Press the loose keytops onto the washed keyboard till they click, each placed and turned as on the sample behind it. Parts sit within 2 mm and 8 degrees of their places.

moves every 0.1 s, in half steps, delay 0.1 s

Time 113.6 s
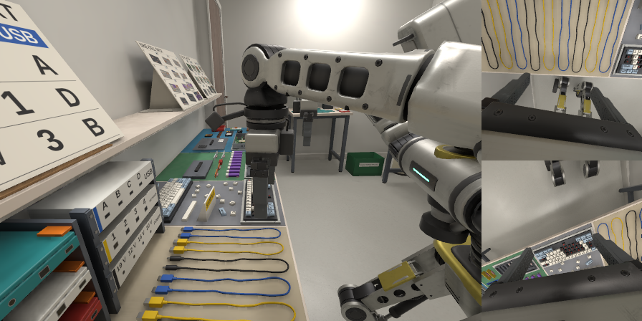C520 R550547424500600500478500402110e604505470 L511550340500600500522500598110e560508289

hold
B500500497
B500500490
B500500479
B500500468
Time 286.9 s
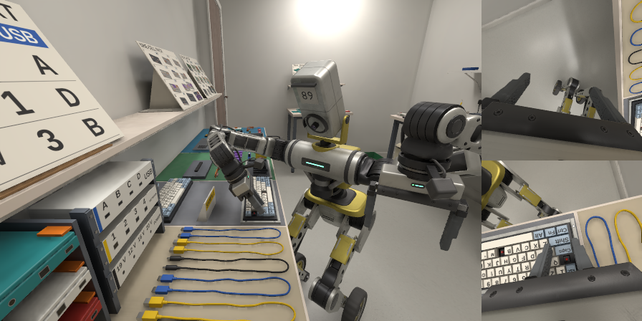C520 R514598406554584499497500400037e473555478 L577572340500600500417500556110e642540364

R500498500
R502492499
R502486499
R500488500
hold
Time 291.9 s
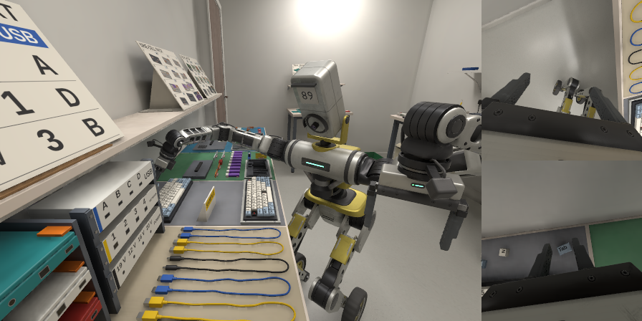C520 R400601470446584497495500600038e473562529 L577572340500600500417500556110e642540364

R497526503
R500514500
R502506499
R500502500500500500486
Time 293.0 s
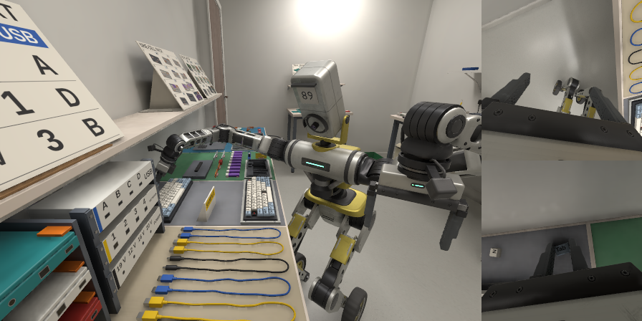C520 R400605470446584496494500600027e473564530 L577572340500600500417500556110e642540364

R500474497
R510460487501500504500
R522452476499502508500
R545450463499502511500e505476496
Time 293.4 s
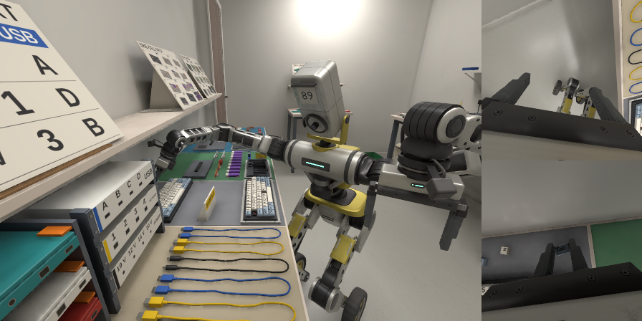C520 R402599468444583496494500600027e473563529 L577572340500600500417500556110e642540364

R566452451501502510500
R585456440501502510500
R601464434499502508500
R610472432501502507500
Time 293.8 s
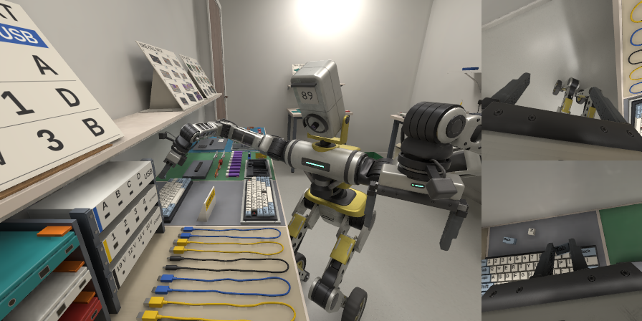C520 R418589457438578497495500600027e473557527 L577572340500600500417500556110e642540364

R613478429501502504500e501456448
R617484428500504500500e503450435
R619486430e507450424
R619490430499504496500e512454417
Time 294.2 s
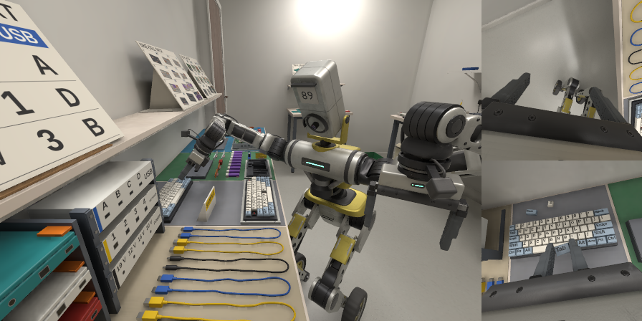C520 R446583440435576499498500600027e474545512 L577572340500600500417500556110e642540364

R620494431501504494500e518458409
R620500431501504492500e524462404
R620506431499504490500e537456404
R617516431499502490500e547458403
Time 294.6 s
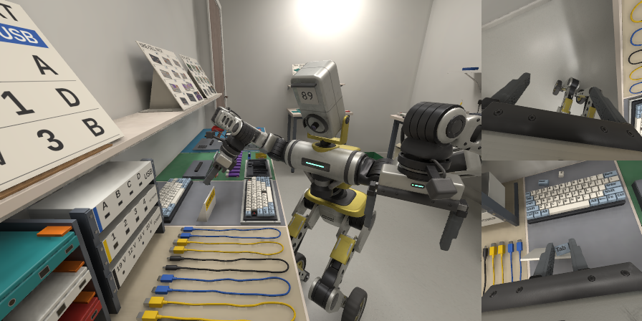C520 R470583426438579501501500600027e477539496 L577572340500600500417500556110e642540364

R614526434499502493500e548474405
R608534439498502491500e544492406
R599538444499502490500e540502414
R584534454499502493500
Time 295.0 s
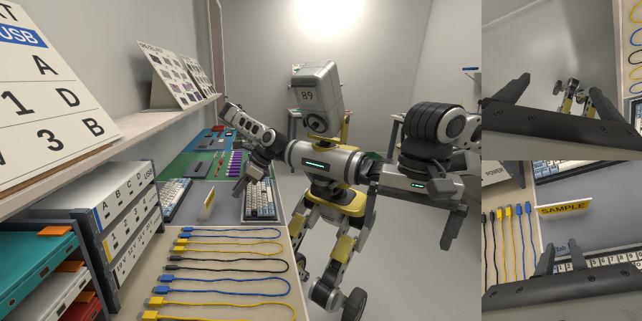C520 R494589412443582502503500600027e488532475 L577572340500600500417500556110e642540364

R564530465499500496500
R536522481499500496500
R511514494
R499506498
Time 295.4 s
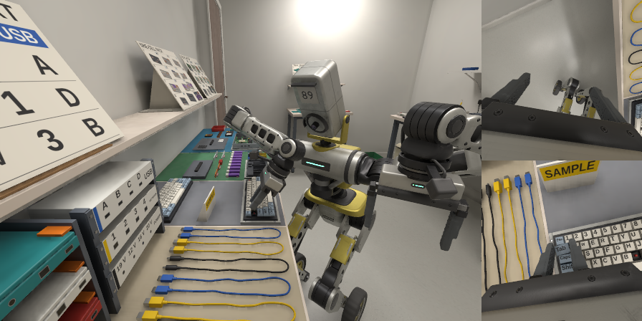C520 R506595406446584502504500600027e495534463 L577572340500600500417500556110e642540363

R497502500
hold
hold
R500502503500512500500
R501504504500524500500
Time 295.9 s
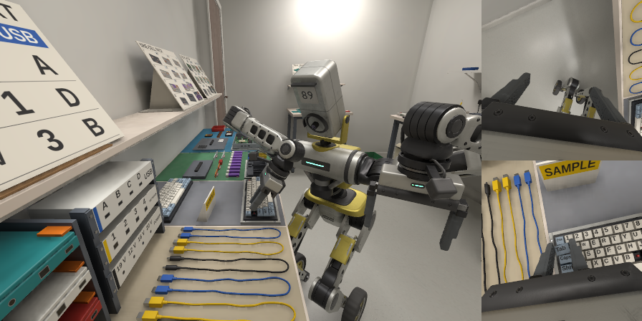C520 R506595406446584502505500600027e495535462 L577572340500600500417500556110e642540363

R500508503500518500500
R500512500
R500514500
R500512500
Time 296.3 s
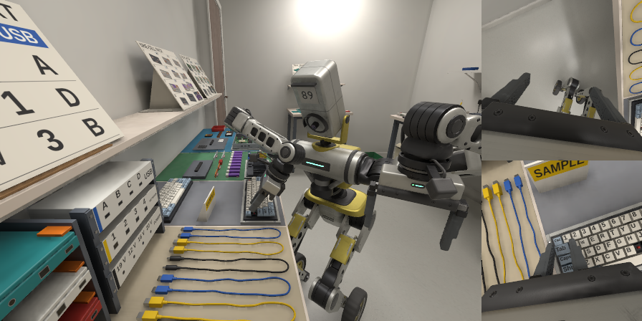C520 R506597406447584508515500599027e495535460 L577572340500600500417500556110e642540363

R500508500
R500502500500500500510
R500500500500500500505
hold
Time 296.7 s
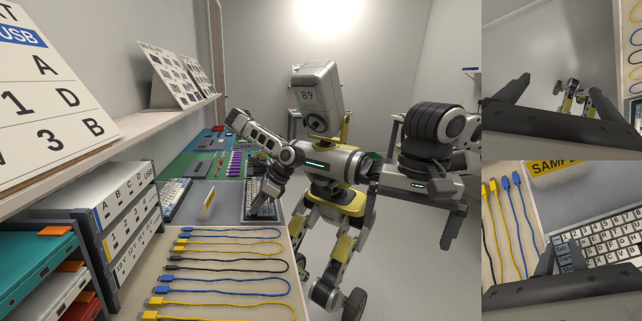C520 R506599406447584508515500599033e495536460 L577572340500600500417500556110e642540363

hold
hold
hold
hold
hold
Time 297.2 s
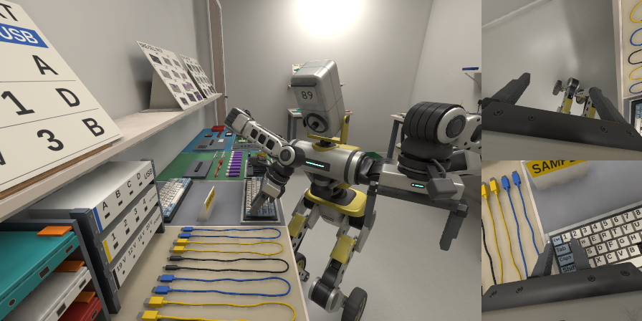C520 R506599406447584508515500599032e495536460 L577572340500600500417500556110e642540363

R500498500
R497490500
R497482500
R500486500
R500496500
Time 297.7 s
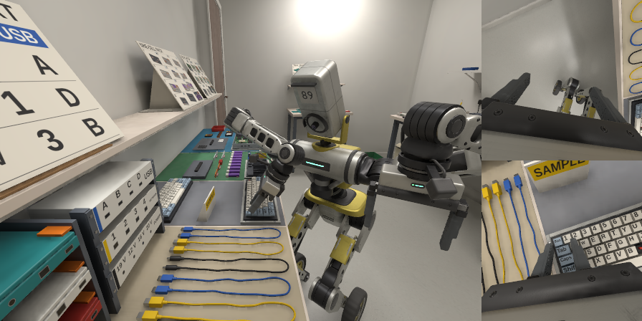C520 R505596406447584508515500599032e495535461 L577572340500600500417500556110e642540363

hold
R500500500500500500468
R500500500
hold
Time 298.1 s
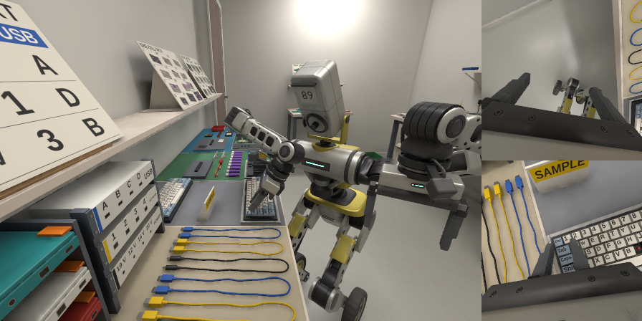C520 R505596406447584508515500599017e495535461 L577572340500600500417500556110e642540363

hold
R500502500
R500512500
R500522500
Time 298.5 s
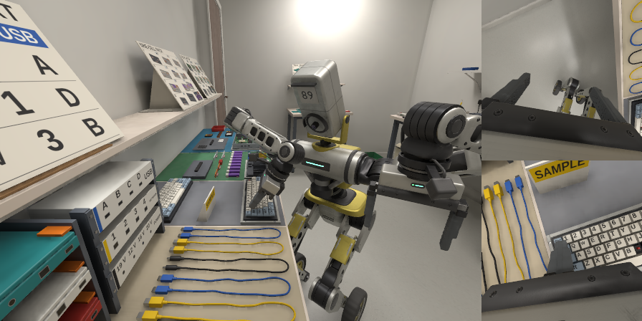C520 R505597406447584508515500599000e495536461 L577572340500600500417500556110e642540363

R500526500
R500524503
R500526503
hold
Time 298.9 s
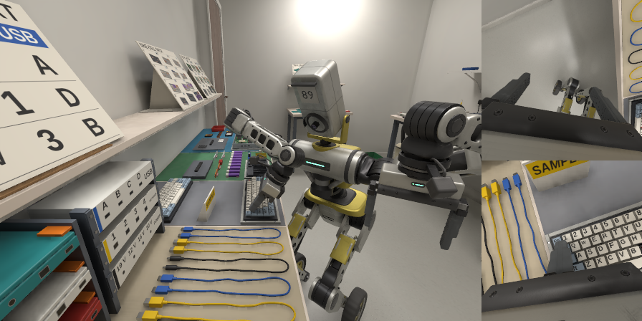C520 R505599406446584507515502599000e495536460 L577572341500600500417500556110e642540363

hold
hold
hold
R498502501
R497482503503500497532
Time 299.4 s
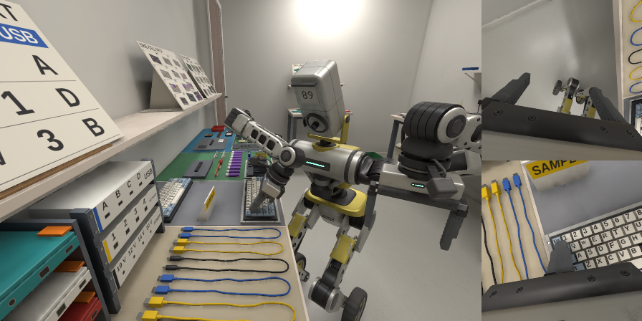C520 R505599406446584507515501599000e495536460 L577572341500600500417500556110e642540363

R485460504502496499500
R472450507501492502500
R448456512501488504500
R426464517499484506500
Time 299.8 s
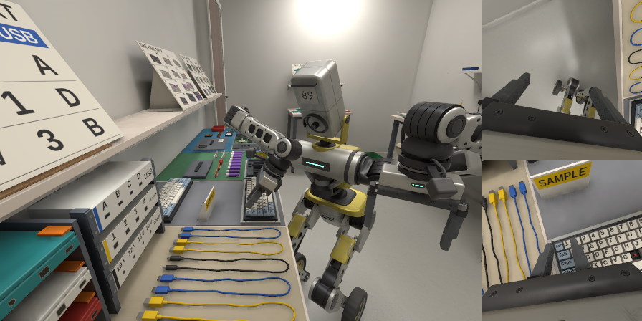C520 R502592407446584507512500599032e494534464 L577572340500600500417500556110e642540364

R405470524499480506500
R391476528501476507500
R381484532501472507500
R373490532499470508500e456524597
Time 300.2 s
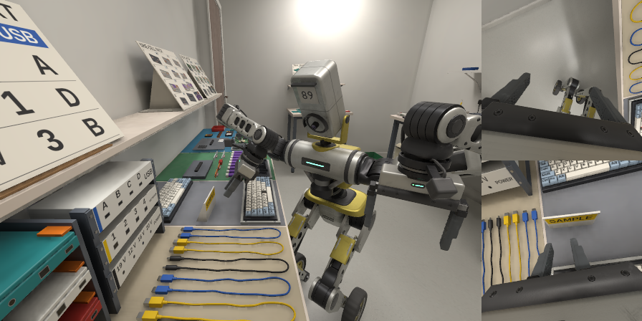C520 R482585412442581498497500600032e485534479 L577572340500600500417500556110e642540363

R372498534499468508500e460532599
R372504534499466508500e466542596
R369510533496466508500e470550592
R369514533496466508500e477554584
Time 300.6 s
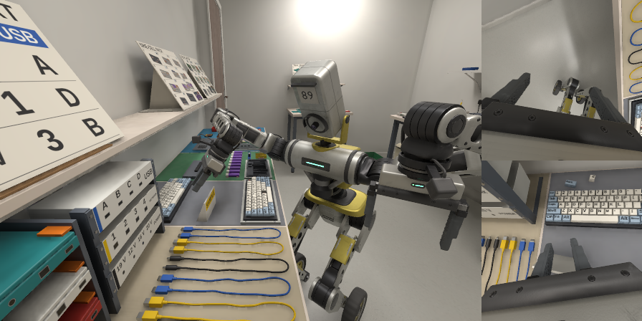C520 R454584420440578483473500596032e475541500 L577572340500600500417500556110e642540364

R372520534496468508500e485552572
R375524534496468508500
R382528533498470507500
R391530531497472505500
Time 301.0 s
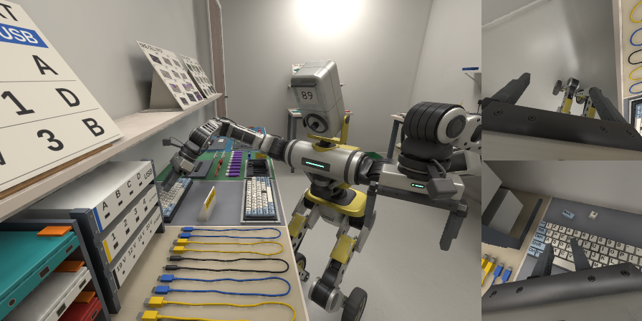C520 R422589428442573464447500585032e471556519 L577572340500600500417500556110e642540364

R404532525497474505500
R418532524495478504500
R437530518495484504500
R456526513497488503500
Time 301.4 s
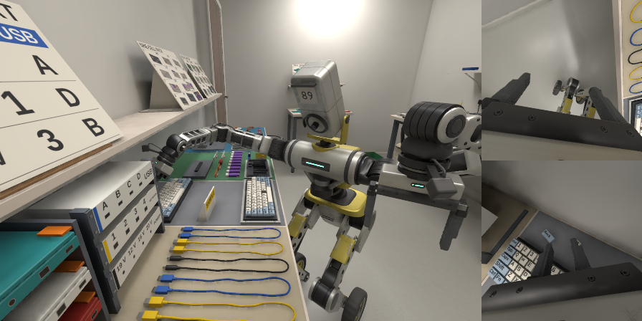C520 R402596435448571453433500574032e470563521 L577572340500600500417500556110e642540364

R477518506
R493510501500498500500
R502504499
R502502499
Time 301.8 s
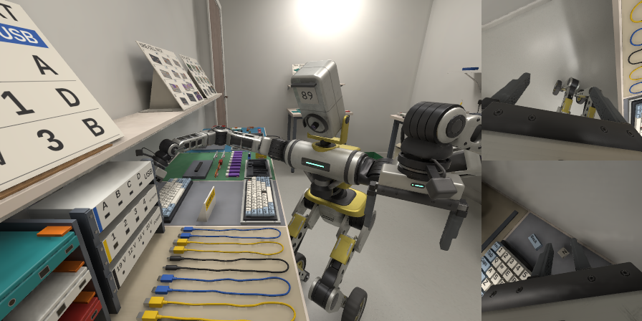C520 R397600436449570450430500571032e469565521 L577572340500600500417500556110e642540364

hold
hold
R503514500
R504526499500502500500
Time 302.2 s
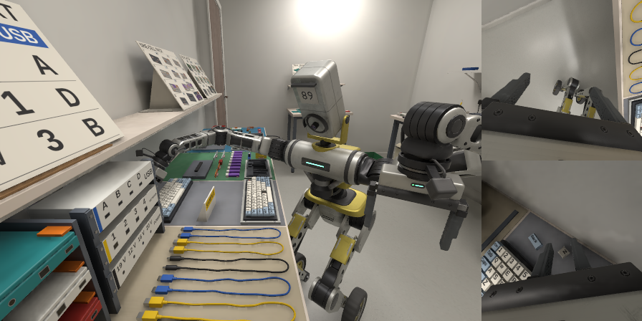C520 R398601436449570450430500571032e469565521 L577572340500600500417500556110e642540364

R502524499
R500514500
hold
R500504500500500500483
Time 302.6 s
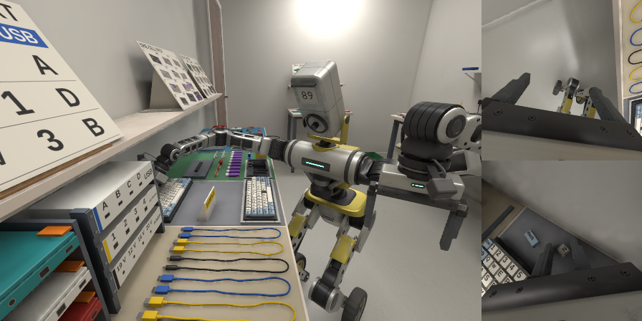C520 R398605436449570450431500572032e469566521 L577572340500600500417500556110e642540364

hold
R500500500
R500502500500500500496
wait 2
R500502500500500500510
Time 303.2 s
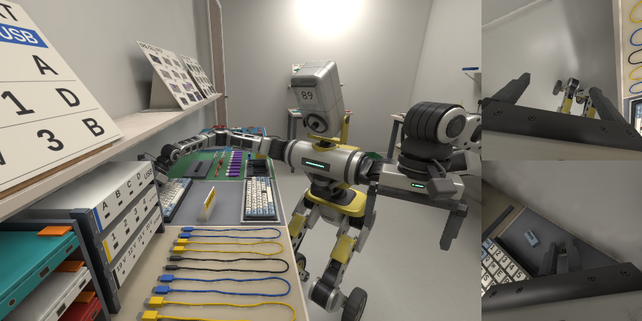C520 R398605435448569450430500572017e469566521 L577572340500600500417500556110e642540364

R500502500500500500506
R500500500
hold
hold
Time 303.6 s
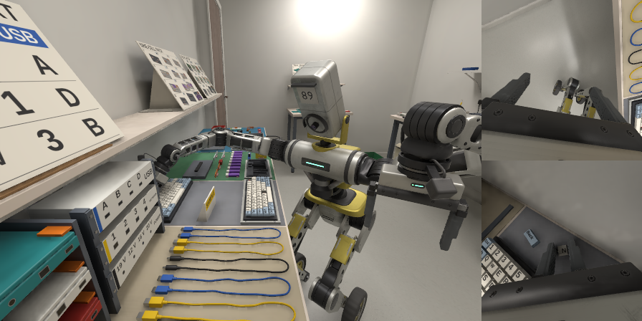C520 R398605436448570450430500572023e469566521 L577572340500600500417500556110e642540364

hold
R500498500500500500492
hold
R500498500500500500496
R500488500
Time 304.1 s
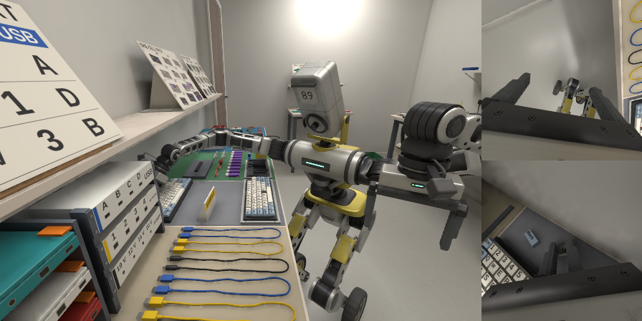C520 R398605436448570450430500572017e469566521 L577572340500600500417500556110e642540364

R503476500e503486500
R514462501500490500500
R531452503500478500500
R556450505500466500500
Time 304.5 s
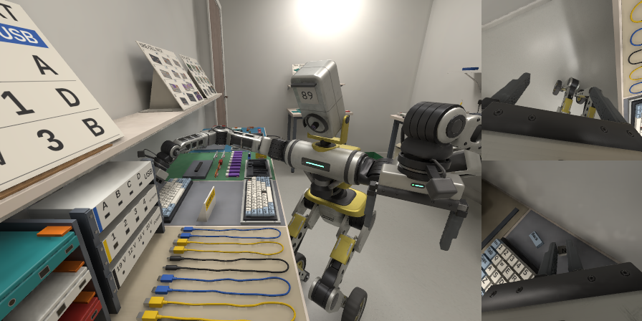C520 R399600436450569448428500570017e470564522 L577572340500600500417500556110e642540364

R583454506500454500500
R606464508500444500500
R621474508502436499500
R634484508502428499500
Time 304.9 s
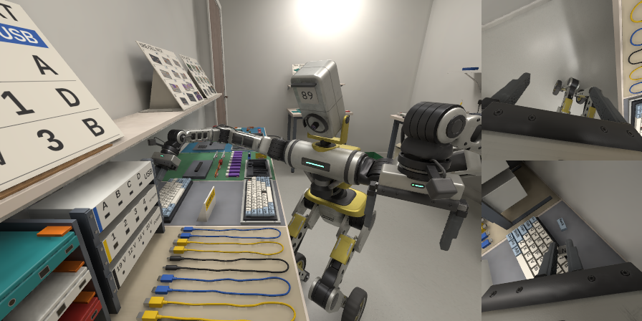C520 R416590437469569435410500543017e473566532 L577572340500600500417500556110e642540364

R640492509500422500500
R643498509499418498500
R644502507500414497500
R644504505502414499500e494490487
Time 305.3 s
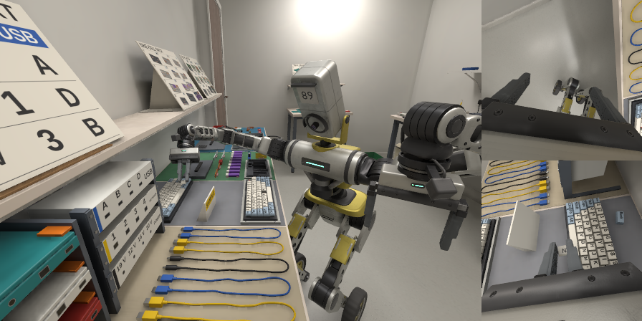C520 R446587439509569429401499487017e476570539 L577572340500600500417500556110e642540364

R644506505502414499500
R643508503500416500500
R641510500502420499500
R636510498502426499500
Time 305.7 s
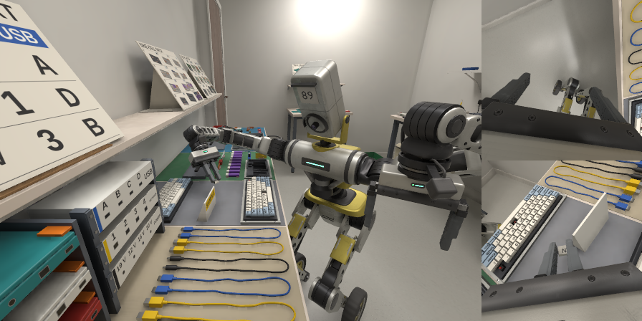C520 R482589440553570452434499425017e473567532 L577572340500600500417500556110e642540364

R631510498502430499500
R617512496502438499500e482480434
R603512495499448498500e487476435
R583514493499460498500e490486441
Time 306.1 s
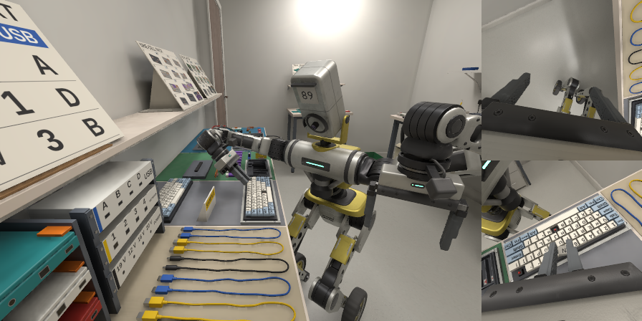C520 R509591440570570485478500402017e469563518 L577572340500600500417500556110e642540364

R560516494500472500500
R533516499500484500500
R510512499
hold
